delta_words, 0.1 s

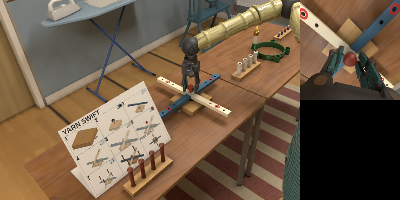R 133 858 1188, 0 100 0, -93 0 36, 45. Base. Camera 959, -5 61 79, 100 9 0

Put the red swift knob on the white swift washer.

R right 0 ccw 15 open 4 B500500500
